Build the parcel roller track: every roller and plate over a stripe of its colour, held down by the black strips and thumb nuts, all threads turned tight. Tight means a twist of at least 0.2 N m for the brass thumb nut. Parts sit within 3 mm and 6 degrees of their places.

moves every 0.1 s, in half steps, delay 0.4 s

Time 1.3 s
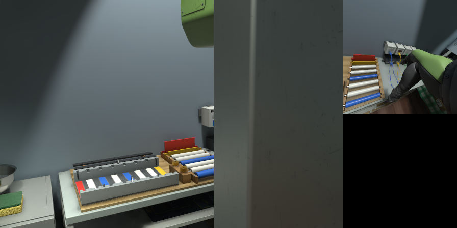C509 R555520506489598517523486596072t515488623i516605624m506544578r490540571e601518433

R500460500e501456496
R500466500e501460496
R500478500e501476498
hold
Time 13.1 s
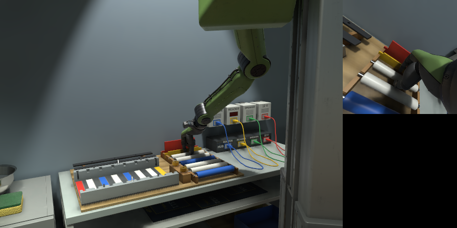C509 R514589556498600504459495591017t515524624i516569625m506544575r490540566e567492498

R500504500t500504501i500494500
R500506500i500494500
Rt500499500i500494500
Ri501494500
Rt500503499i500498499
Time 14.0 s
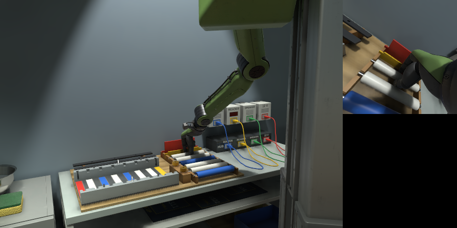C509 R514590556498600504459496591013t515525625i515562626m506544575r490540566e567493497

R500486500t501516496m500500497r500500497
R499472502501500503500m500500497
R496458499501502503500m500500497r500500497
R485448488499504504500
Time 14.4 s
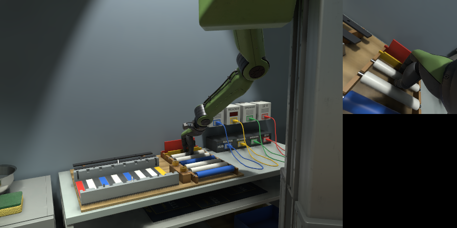C509 R514590556498600504459496591010t515527624i515562625m506544572r490540563e567493498

R471448475497508508500m500500497r500501497
R456460463493516513500
R446472455491524518500
R441482452489528519500m500500497r500501498
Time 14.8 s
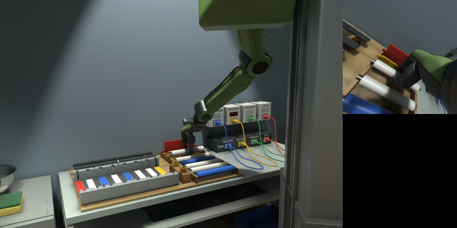C509 R513585556497600505459495591010t515528624i515562625m506544569r490540561e570489500

R441488452489530519500
R444492453487530519500
R444496453488530517500m500501498r500501499
R446498455486530516500
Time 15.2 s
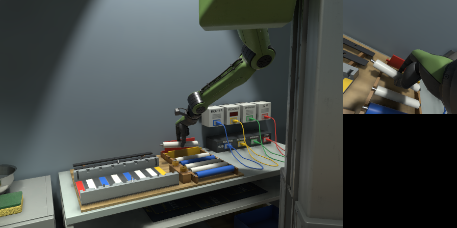C509 R504576549488599502471495595010t515528624i515562625m507544566r490541558e572485503

R446498455486532516500
R446498454484532516500
R446498454485532514500
R446500454483530511500
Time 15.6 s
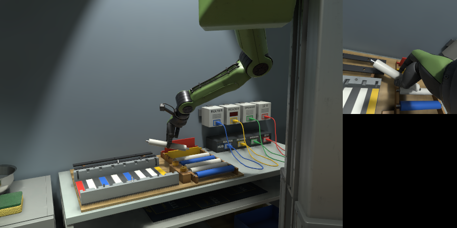C509 R491574539475597497494502600011t515528624i515562625m507544564r490542556e568492497

R444502453481530510500
R445504451482532509500
R443502450480532508500
R443502450479532505500
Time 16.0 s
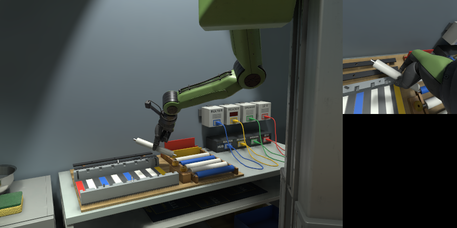C509 R479573529462592494517514598011t515528624i515562625m507545563r490543556e561501490

R441504450478532501500
R441506450479530499500
R439506449478530496500
R438506447477530492500
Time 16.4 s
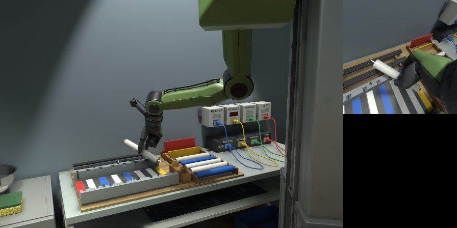C509 R466574519454588491538529588011t515528624i515562625m507545563r490543556e549509482

R436506446478528490500
R433508443478528490500
R430510439478526490500
R433512438480522491500
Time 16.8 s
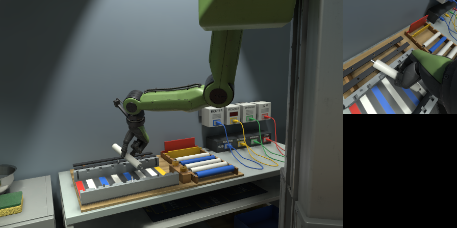C509 R454575508452587489558541570011t515528624i515562625m507545563r490543556e532513474

R441514443486518493500
R458512458491512497500
R474508472494508500500t503515496
R488504485
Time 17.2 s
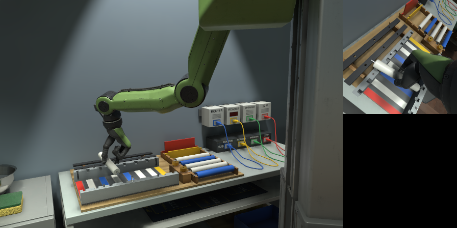C509 R437577493456588483575546546011t515528624i515562625m507545563r490543556e505509465

hold
hold
hold
hold
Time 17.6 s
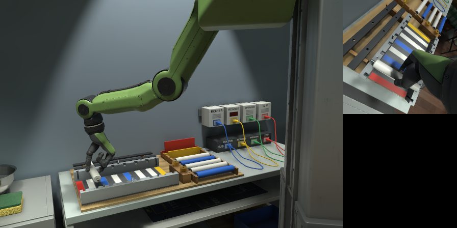C509 R429579485457588481580547537011t515528624i515562625m507545563r490543556e497505463

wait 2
R501506498499498502500
R501512496
R502520494501496504500t500515496i502485495
R501524496501496504500
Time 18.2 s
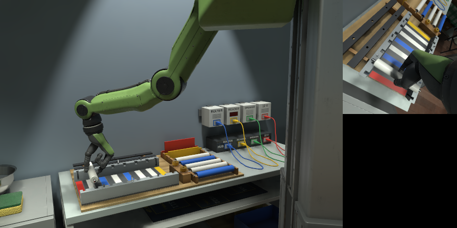C509 R429580485457588480580548536011t516528624i515562625m507545563r490543556e497505462

R503522497
R501514498499498502500
hold
R500500500500500500500
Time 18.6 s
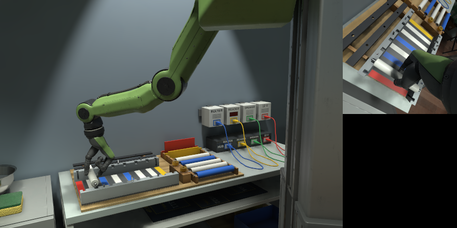C509 R429583484455587479578549538011t516528624i515562625m507545563r490543556e497506462

hold
hold
hold
R500502500t500508498i501492498
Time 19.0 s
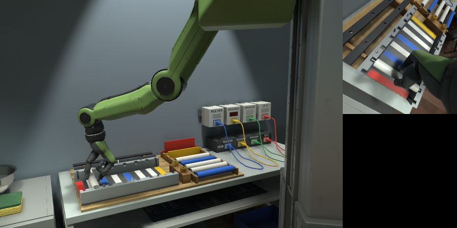C509 R429586484455587479577550539011t515528624i515562625m507545563r490543556e497506462

R500504500t499500500i500499500
R500504500t500498500i500501500
Rt500497500i500502500
Rt500497500i500503500
R500498500
R502494501t500500499i500503500m500500502r500499502
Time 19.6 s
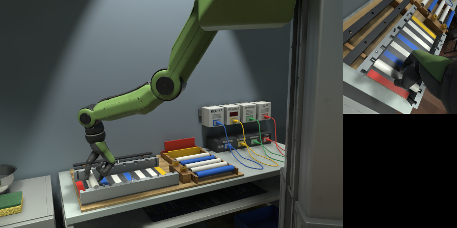C509 R429586484455587479577550539013t515527625i515563626m507545563r490543556e496505462

R508490503501500498500t500501500m500499506r500499505
R514478507501500496500m500498507r500499505
R523468514503498497500m500498505r500499505
R538466526507494498500m500499504r500499505
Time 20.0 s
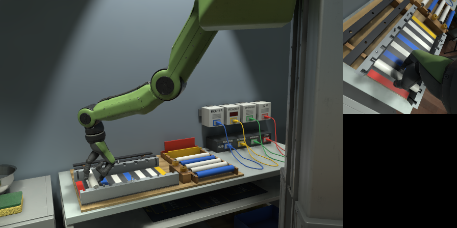C509 R429586484455587479577550539017t515524625i515566626m507545563r490543556e496505462

R554472538511488500500m500499503r500499505
R568484549514482503500m500500502
R575496558517476506500m500500502
R579502559521472507500
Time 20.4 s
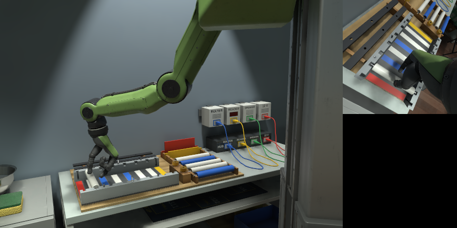C509 R433581486456588480578548541016t515525625i515568626m507543569r490541562e501507463

R576504556521470507500m499501502
R572504555521470505500
R570502554520468503500
R567502551519468500500
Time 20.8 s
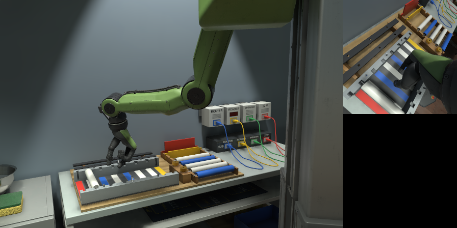C509 R448578498457589484569544557015t515525625i515568626m507542572r490540566e518512467

R566502548520468498500
R564502548518468496500
R563502545517468493500
R563502545515468493500
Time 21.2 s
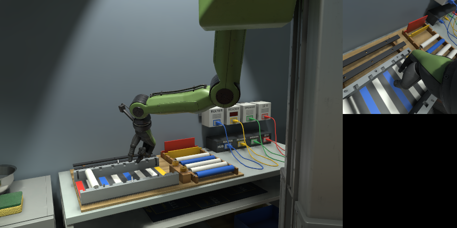C509 R464579510457590487551535578016t515525625i515568626m506543574r490540566e539513474

R561500543516466491500
R559500542514466490500
R558502541515468488500
R558502541513468488500
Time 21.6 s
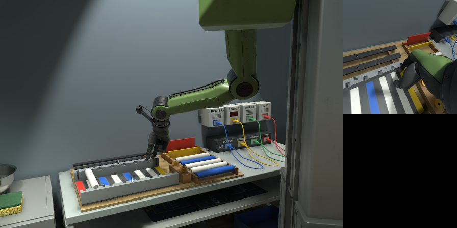C509 R478580520463592490531523592016t515525625i515568626m506543574r490540566e555507482

R558502540513468488500
R557502537512468485500
R557502537510468484500
R557502537510468484500
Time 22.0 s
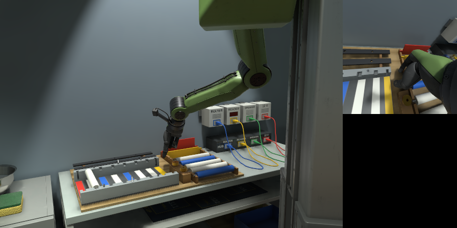C509 R491580529474596492507511599016t515525625i515568626m506543574r490540566e566500489

R558502535510468484500
R555502532508470484500
R550502528507472486500
R533500520506480489500
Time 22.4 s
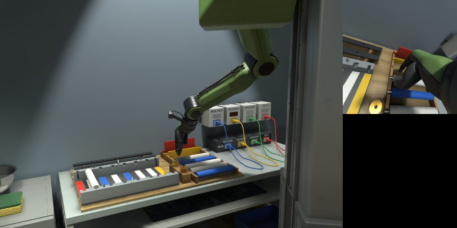C509 R505581538486599495483503599016t515525625i515568626m506543574r490540566e573491496

R521500512503488492500
R511500506
hold
R500500500500500500500
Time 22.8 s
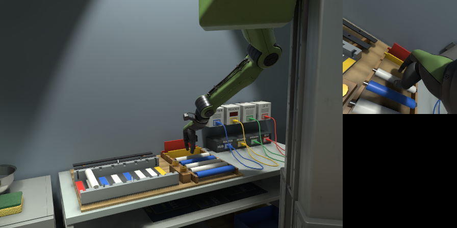C509 R516581545498600499462500593016t515525625i515568626m506543574r490540566e577484500

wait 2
R498508499t500499500i500502500
R498518499
R498530499
R500534500t500499500
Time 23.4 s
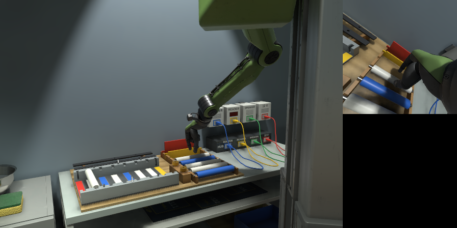C509 R518581546500600500459500591016t515525625i515568626m506543574r490540566e578482502

R498528499500500500500
R498518499
R500508500500500500500
hold
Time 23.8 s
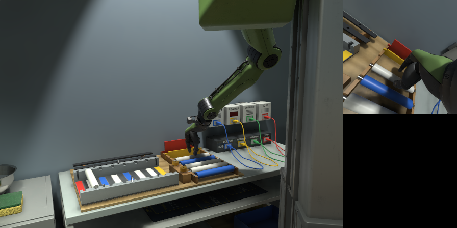C509 R518585546500600500459500591018t515524625i515570626m506543574r490540566e576486499

hold
R502502501t500505500i500494500
Rt500506500
R501502498i500493500
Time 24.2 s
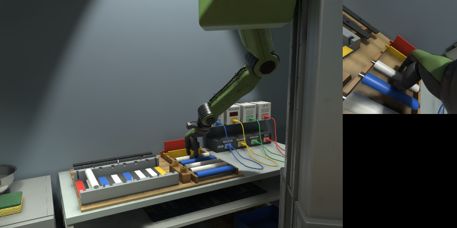C509 R518590546500600499459501591018t515524625i515570626m506543574r490540566e574490496

Rt500500499i500493500
Ri500495500
Rt501506499i501493498
Rt501514497i501490496m500500497r500500497
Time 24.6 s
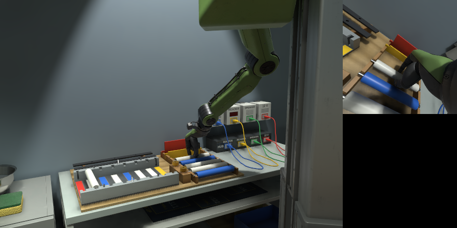C509 R518590546500600499459501591013t515527625i516565626m506543574r490540566e574490496

Rt501519496i502487495
R500494500m500500497r500500497
R500486500t501516496i502486495m500500497r500500497
R499472502i502485495m500500497
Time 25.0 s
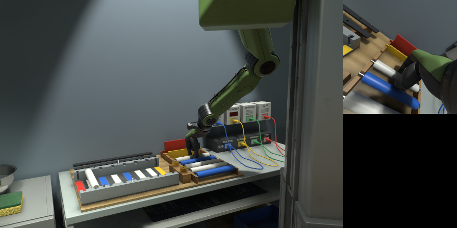C509 R518590546500600499459501591012t515526624i516562626m506543574r490540566e574490496

R497458501502500501500m500500497r500500497
R489450494502504501500
R482448485501512503500m500500497r500501497
R472458477500522506500
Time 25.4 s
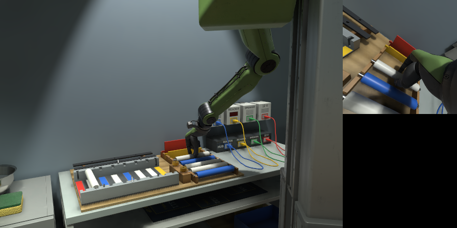C509 R518588546500600499459501591010t515528624i515563626m506544570r490541562e574489497

R468470472497528509500
R466480471497532509500m500500497r500501498
R466488471497534509500
R466494471496536511500
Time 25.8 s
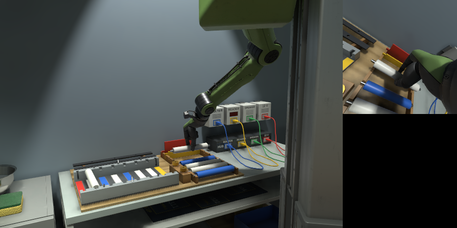C509 R515578544499600500464499593010t515528624i515563626m506544567r490541558e578481502

R466494471494536511500m500501499r500501499
R466496469494534511500
R466498469495534509500
R468498470493536508500
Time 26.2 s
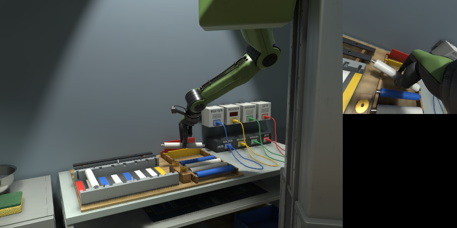C509 R508574538491600499489500599010t515528624i515563626m506544564r490542556e576484501

R468498470493536508500
R466500469491536507500
R467502467492534506500
R465502467490534505500
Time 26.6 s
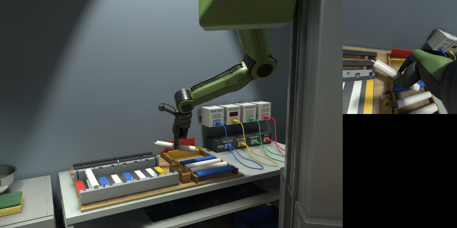C509 R500573532483599498516504599010t515528624i515563626m506545563r490543555e572492495

R465504467490536503500
R464504464489536500500
R464504464489536500500
R462506463490536499500
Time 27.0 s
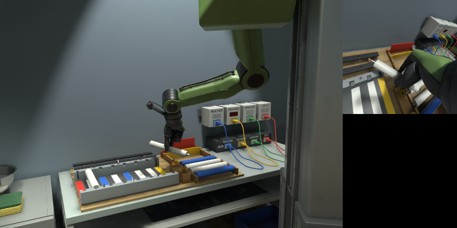C509 R493573525477597498541511590010t515528624i515563626m506545563r490543555e564501489

R462508463489534496500
R459510460487534495500
R457512459487534493500
R459514460488532492500
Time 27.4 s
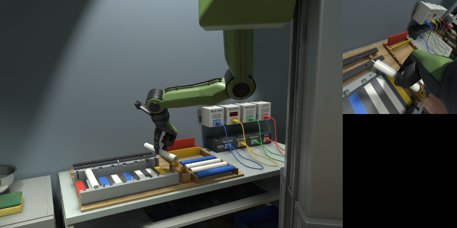C509 R485574517476597497564518574010t515528624i515563626m506545563r490543555e552508482

R462514463490526492500
R472512471491518495500
R483510481495512496500
R493506489
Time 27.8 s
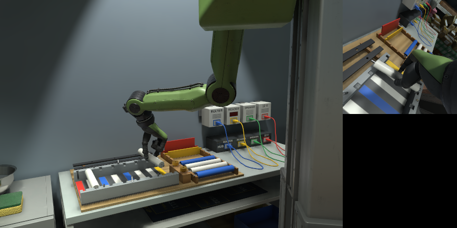C509 R476577509479598494582521553010t515528624i515563626m506545563r490543555e537512476

R497500497500502500500
hold
hold
hold
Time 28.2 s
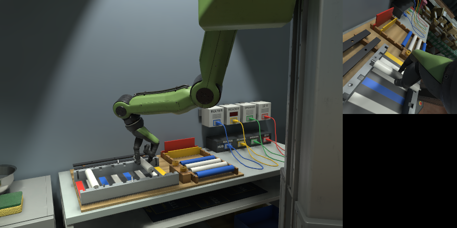C509 R471579503482598491589520541010t515528624i515563626m506545563r490543555e525512472

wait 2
R500506500500500500500
R500514500
R501520498499500502500
R501524498
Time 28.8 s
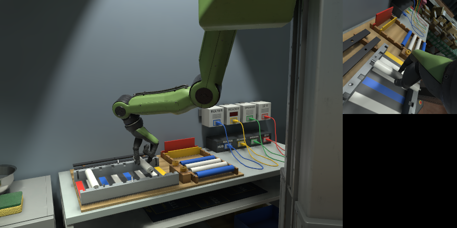C509 R470579503482598491589520541010t515528624i515563626m506545563r490543555e524512472

R500520500
R498512499
R498504499500500500500
R501500498
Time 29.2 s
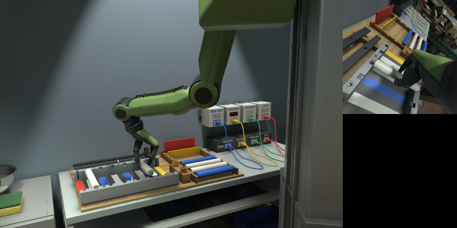C509 R470582503481598491589521541010t515528624i515563626m506545563r490543555e524512472

hold
hold
hold
R500502500t501508498i501492498
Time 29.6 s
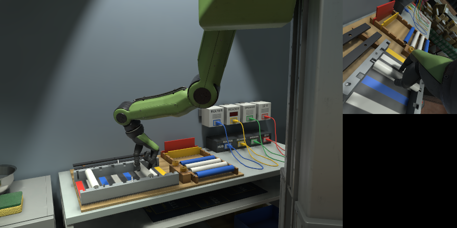C509 R470585503481598490589522541010t515528624i515563626m506545563r490543555e523512472

R500504500t499500500i500499500
Rt500498500i500502500
Rt500497500i500503500
Rt500497500i500504500
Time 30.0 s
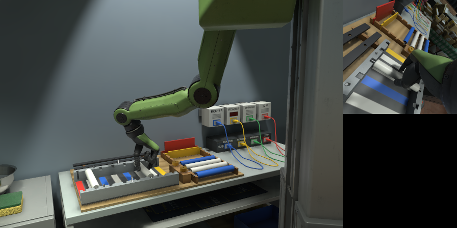C509 R471585503481598490589522541010t515528624i515563626m506545563r490543555e523512472

hold
R500494500t501500500m500499504r500498504
R502486501m500500506r500497506
R507472505503500497500m500499504r500498508
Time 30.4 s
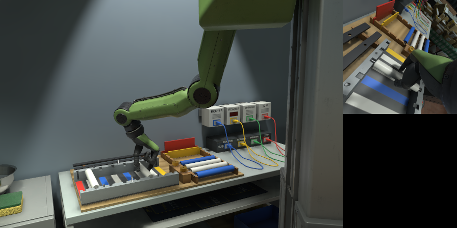C509 R471586503481598490589522540015t514526625i515566626m506545563r490543555e523512471

R512462508503498497500m500500506
R524462517505490498500m500500505r500500504
R536470525506482500500m500500505
R542484532508474503500r500500502
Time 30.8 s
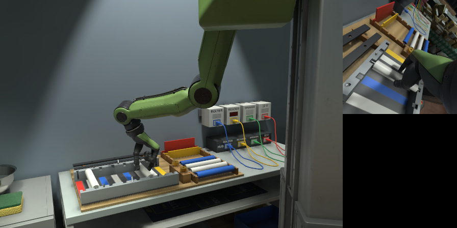C509 R471584503481598491589521541016t515525625i515568626m506544567r490541560e524512472

R549498536509468505500m500500502
R549504536510464508500
R547504536511462506500
R546504533509462503500
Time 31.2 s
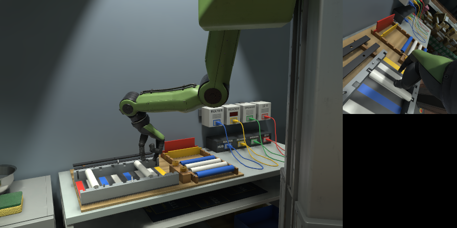C509 R477576508482598493585519550016t515525625i515568626m506544573r490540565e531512475

R544504532508462503500
R542504532508462501500
R541504529507462498500
R541504529507462498500
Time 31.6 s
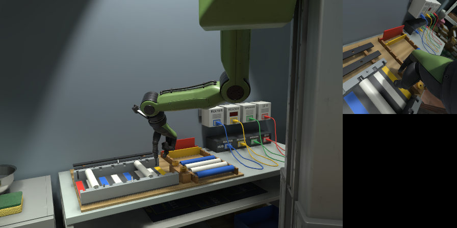C509 R487577516480598495567517572016t515525625i515568626m506544574r490540566e548510480

R539504528507462498500
R539502527506462496500
R538502524506462494500
R536504523505464493500
